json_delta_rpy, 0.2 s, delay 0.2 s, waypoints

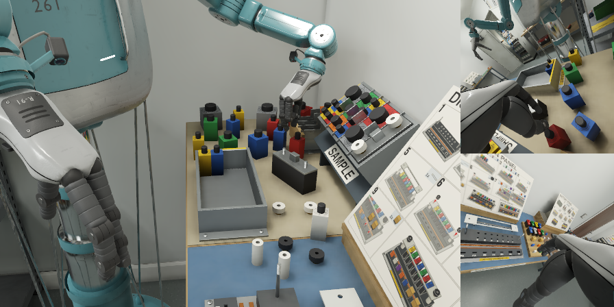R 508 -253 272, 0 0 -100, 100 0 0, 96, tips 15 -12 123, 21 106 124, 4 106 125. L 325 430 105, -1 -1 -100, -1 100 -1, 7, tips 15 -30 124, 16 -63 125, 6 -42 72. Base. Camera 814 -390 512, -57 68 -46, 77 64 -1

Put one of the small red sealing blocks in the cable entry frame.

{"right": {"position": {"x": -0.1, "y": -0.1, "z": -0.1}}, "left": {"position": {"x": 10.8, "y": 19.8, "z": -1.2}, "rotation": {"roll": 0.6, "pitch": -0.3, "yaw": -1.5}, "grip": 0.07, "thumb": {"thumb_x": 0.2, "thumb_y": 0.2, "thumb_z": 0.0}, "index": {"index_x": 0.1, "index_y": -0.4, "index_z": -0.1}, "middle": {"middle_x": 0.0, "middle_y": -1.0, "middle_z": 1.0}}, "base": {"forward": 0.0, "left": -0.1, "turn_left": 0.0}}
